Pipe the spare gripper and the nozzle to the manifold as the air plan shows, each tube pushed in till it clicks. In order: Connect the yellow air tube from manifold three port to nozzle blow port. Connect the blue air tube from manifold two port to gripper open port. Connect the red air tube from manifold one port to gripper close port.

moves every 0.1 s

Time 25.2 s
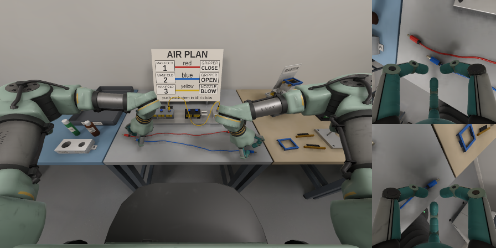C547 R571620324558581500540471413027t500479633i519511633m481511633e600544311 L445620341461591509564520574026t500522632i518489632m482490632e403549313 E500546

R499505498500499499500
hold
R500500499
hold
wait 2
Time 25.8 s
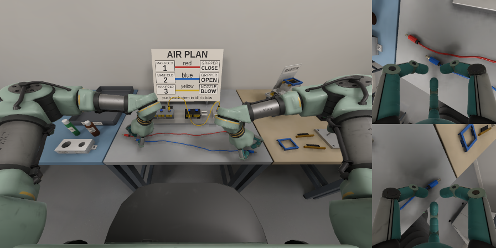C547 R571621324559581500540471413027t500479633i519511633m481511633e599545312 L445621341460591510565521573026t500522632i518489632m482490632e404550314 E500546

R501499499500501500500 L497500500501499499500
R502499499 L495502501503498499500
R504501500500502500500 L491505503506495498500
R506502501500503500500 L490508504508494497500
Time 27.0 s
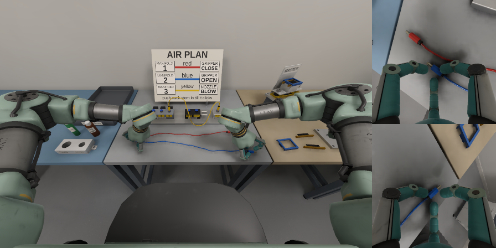C547 R576626326558581492529470409027t500479633i519511633m481511633e603550310 L440629341462591517557509581026t500522632i518489632m482490632e398554311 E500546

R501506499 L504500493492499518500
R501504500 L506501496491499520500
L505500498494499515500
R500500499 Lm498500501
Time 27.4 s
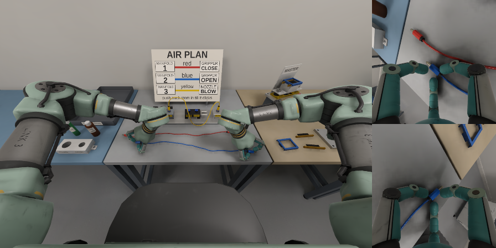C547 R576628326558581493529471409026t500479632i519511633m482511632e602551310 L441628339443582508552528580026t500521632i518489632m483489632e412551318 E500546

Lt500500501
L499500499
hold
hold
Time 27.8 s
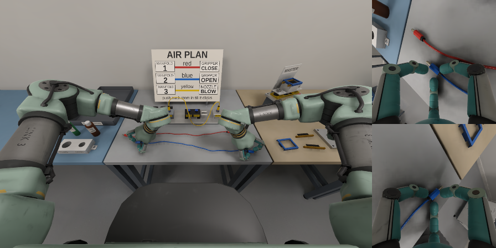C547 R576628326558581493529471409026t500479632i519511633m482511632e603551310 L441628339442581508552529581026t500521632i518489632m482489633e413551318 E500546

hold
R500500499499501500500t500506500i496498500m504497500 L500501501499498500500t500495500i496502500m504503500
R499501499 L501501502499497500500
R499501499499502500500i496498500 L502502503500496500500t500495500m504503500
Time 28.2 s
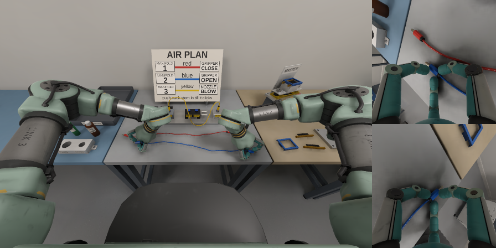C547 R576628326558581492528471409018t500484632i516509633m485509632e603551310 L442628340442581507550529581018t500517632i515491632m485491633e414551319 E500546

R498501499t500504500i496497500m504497500 L502502502t500496500i496502500m504503500
R498501499500501499500i496497500m504498500 Lt500497501i496502501m504503500
Rt500503500i496497500m504498500 L501501500t500497501i496503501m504503500
Rt500499500i495498500m499500500 Lt500501500i496503500m500501500
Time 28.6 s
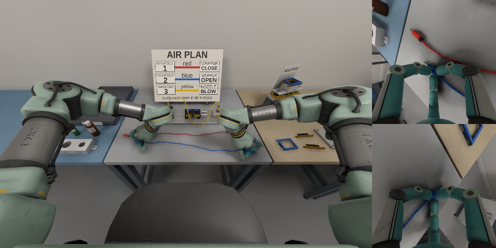C547 R575629327558581491527471408012t500487632i512507633m488508633e602551311 L443629340442581506549529582011t500513633i512493633m489492633e415552319 E500546

Rt500500499i498499499m501498499 L500501499t500500499i499501499m501502499
Rt500502498i495498497m504497497 Lt500497498i496503497m504503497
Li495503496
R499498499i496498497 L500499500m504503497
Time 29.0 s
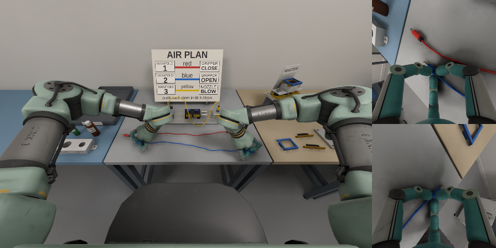C547 R575629327558581491527471408010t500487632i511506632m489508632e602551311 L443629340442581506549529582010t500513632i511494632m489492633e415552319 E500546

R499495499 L499496499i497502499
R497488501500500501500i498499499 L500490500i499501500
R494481503501501502500i502501501m502497498 L500484501500499499500t500498498i501499501
R488471509504504506500t500501499i503501502m501497498 L502475505502496495500i502499501m503503497
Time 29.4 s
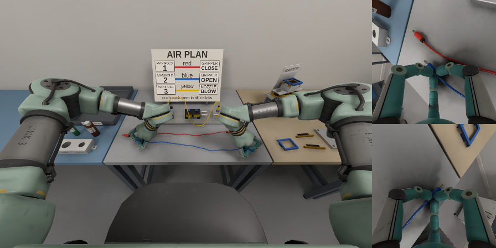C547 R574625327557582491527471408009t500487632i509506631m489507632e602550310 L443626340442581506549529583008t500513632i509495631m490493633e415550319 E500546

R479463515507507511500i501500501m501497499e505487496 L504468509505492490500
R466454527510510517500e501487498 L507460516508488485500i499500500m502503498
R453448537512512521500e494487502 L511455522510486481500
R439444549514513523500e480488510 L515449532511483478500
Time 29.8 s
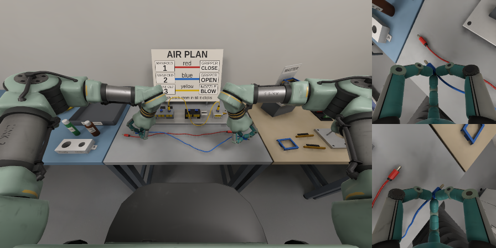C547 R563611337540591495520486403009t500487632i510506631m489507632e602545310 L446613346456589506541514590008t500513632i510494631m489493632e409545316 E500546

R429443558515514525500e469492516 L518447538512482476500
R423447563515514526500 L521448544512481475500
R421452565515515527500 L521451546513481474500
R424461563516515526500 L522457547513480474500i500501500
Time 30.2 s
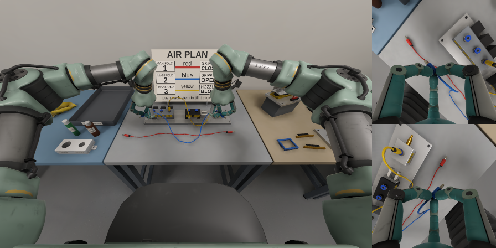C547 R537595358513599507505507400009t500487632i510506631m489507632e591542315 L454598361481597512521492597008t500513632i509494631m489493632e407542314 E500546

R428469561516515526500t500502499i499499499m502498498 L522463546513480474500m502503498
R436479555516515526500t500503499i498499499 L520472544513480474500i499501499m502504498
R444488549516515527500m503497498 L519479540513481475500
R454499541517515527500 L516488536514480475500t500497498i498501499
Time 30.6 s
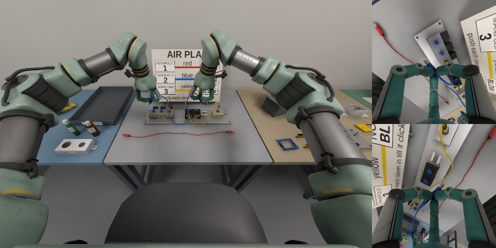C547 R518588375490597522487520403008t500487632i509505631m489507632e579547320 L460589374503597522498478597008t500513632i509495631m489493632e407546315 E500546

R463508534517515527500m503497497 L514496531514480475500m503504497
R474516526516515526500t500503498 L511505526514480474500i499501500
R482522518515514524500 L509512520514481474500e489556492
R490524510512511519500 L506517514513482475500e487558488
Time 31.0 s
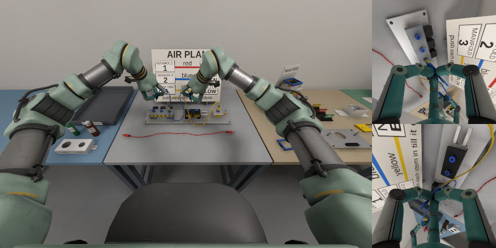C547 R506592385468585542464530412008t500487632i509505631m489507632e578563320 L465590384523589539468469590008t500513632i508495631m489494632e404558314 E500546

R495524505508508513500 L504521509512483478500
R498521501505504507500i500500501m502496498 L502521505508488484500i501500500m502503498
R499518499t500502499i501500501m502497498 L501521502505492490500t500498499i501499501
R500513498 L501518500
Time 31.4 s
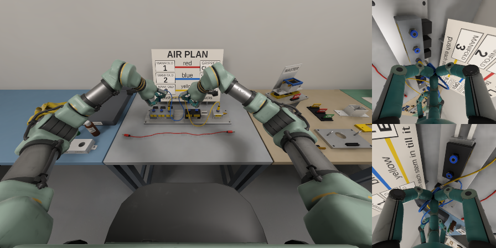C547 R505599387462578550454531417008t500487632i509505631m489507632e581575317 L466596387533579552448469580008t500513632i509495631m489494632e400574309 E500546

R501508498 L501516499i501499501
L501511498i500500499
R501501499 L501507498
hold
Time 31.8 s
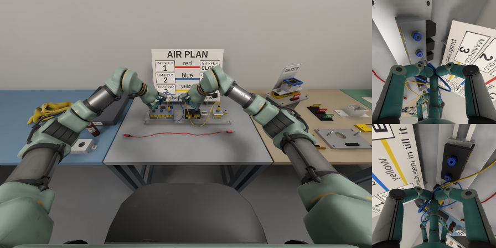C547 R505601387462578550454531417008t500487632i510505631m489507632e581576317 L466601387533578553447469579008t500513632i509495630m489494632e400577308 E500546

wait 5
L501498499
hold
hold
R501502498503500503500i499500500m501497499 L501501498504500497500
R502505497505500506500 L500505497507500495500
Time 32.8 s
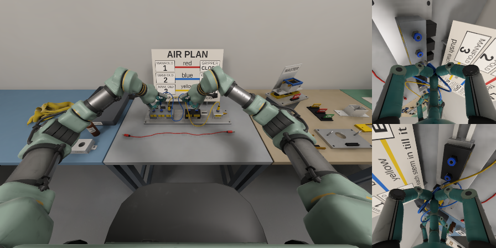C547 R505601387462577551454532417008t500487632i509505631m489507632e581577317 L467601387534577554447468579008t500513632i509495630m489494632e400578308 E500546

R503508496507500508500e508530488 L499508496510500493500
R503508496508500508500 L499509496511500492500i500500501m501502499
R503509496509500508500 L499508495511500491500
R503509496508500508500 L499509495510500492500
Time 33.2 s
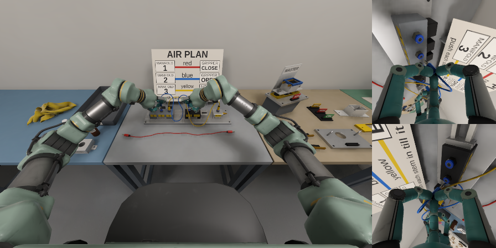C547 R505604386455569557451534420008t500487632i509505631m489507633e585586312 L466604387540567562444464575008t500513632i509495631m489494632e396587302 E500546

R503508497506500506500 L499508496507500494500
R502506498 L500507498
R501505499 L500505499502500499500
R501505499 L500505499
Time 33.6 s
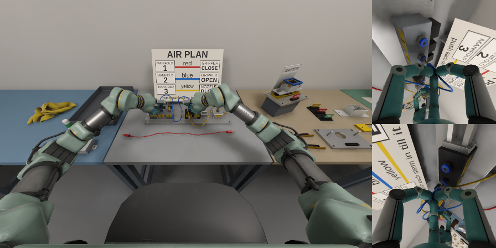C547 R506607386452564560449536422008t500487632i509505631m489507633e586592309 L466607386543561566442463573008t500513632i509495631m489494632e395592298 E500546

R500505499 L501505499
R500504499 L501505499
R500504498 L501504499
R500505498 L501505499
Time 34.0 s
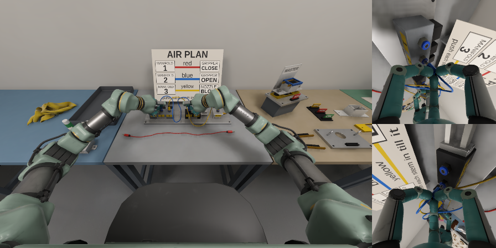C547 R506608386452563560449536422008t500487632i509505631m488506633e586593309 L466608387543561567442462572008t500513632i509495631m489494633e395593298 E500546

Lt500497498i499501499m503502498
Rt500503498i499500499m503498498
R500503499m504498497 Lm504503498
hold
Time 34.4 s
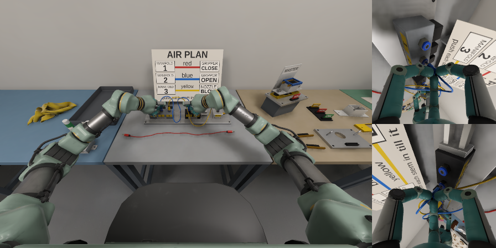C547 R506609387452563561449536422008t500487632i508505631m488506633e586594309 L466609387543561567442462572008t500513632i509495630m488494633e395594298 E500546

hold
R500502499492500494500t500505497i497498498m507496496 L501502499491500505500t500495496i497502498m506504496
R500501499485500488500t500507496i495497496m509494494 L501501499483500510500t500493495i494503496m509505494
R499499500479500483500i495497496m509494493 L501499500477500514500
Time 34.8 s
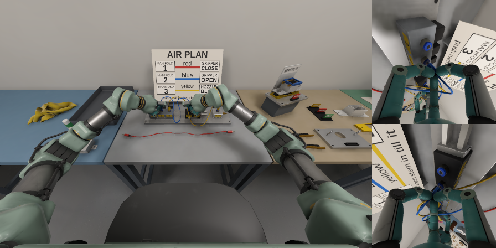C547 R506609387455569557451534420006t500488632i506504629m488507632e585590312 L466609387541567562443465575006t500513632i507496629m489493633e396590301 E500546

R500499500477500481500i498498499m508494494 L501498499475500516500t500495497i499500500m506504496
R500499499476500481500t500505497i500500501m507494495 L500499499475500517500m506505495
R500500499477500482500t500506496i499500500m508494494 L500500499476500516500t500495497i500500501m507506495
R500502498483500487500i498499499 L500502499482500512500t500494496i498501499m508506494
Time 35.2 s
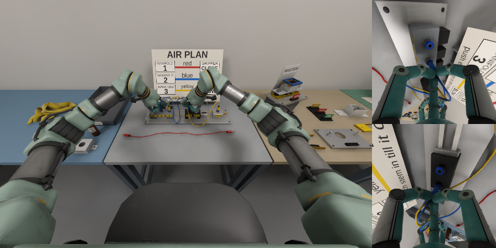C547 R506609386469587539456523413004t500488632i504503628m489507632e575573320 L466609386529585544448475582005t500512631i505497628m489493632e404575312 E500546

R501506498t500507496m509494494 L500505499t500494497
R501509498i497498498 L500509498i497502498
R501512498 L500511498
R500514499 L500513499
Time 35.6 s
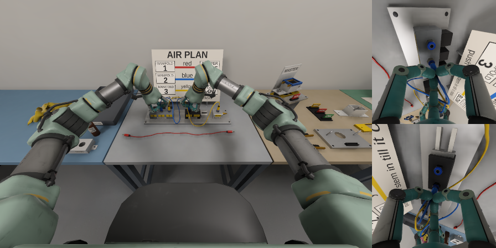C547 R506610386477593529458518411005t500488631i505503628m489507632e570569322 L466610386522592534450481584005t500512631i505497629m489493632e408571315 E500546

R501516499 L500515499
hold
hold
Rt500506498i498499499
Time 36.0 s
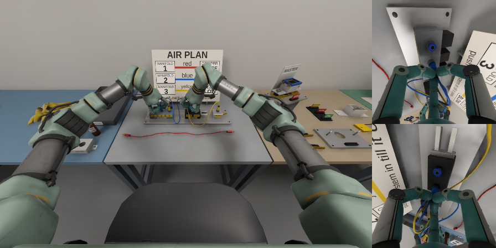C547 R506611387477593529458518411005t500488631i505503628m489507631e570570322 L466611387522591534450481584005t500513631i505497628m489493631e408572315 E500546

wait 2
R501505499t500503498i499499499m505497497 L500504499t500497499i499501499m504503498
R500499499t500500499i499500500m501500500 L500499499t500499500i499500500m501500500
R500498499t500498500i501501500m499501500 L500498499t500502500i501499500m499499500
R501497498t500497500i503502500m497502500 L501497499t500503500i503498500m497498500
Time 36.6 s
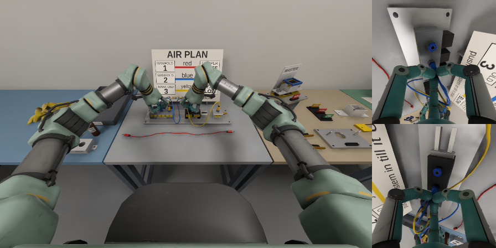C547 R506611386477593529458517411005t500487631i505503628m489507631e570569322 L466611386522592533450481585005t500513631i505497629m489493631e408571315 E500546

R501495498t500496500i504502500m496502500 L500495498t500505500i504498500m496498500
R502492497t500493501i509505502m494503501 L500492497t500507501i509495502m493497501
R503487496i510505503 L498487495t500505501i509495503m495498501
R505483494t500496501i509505504 L497483493500501500500t500503501i508495503
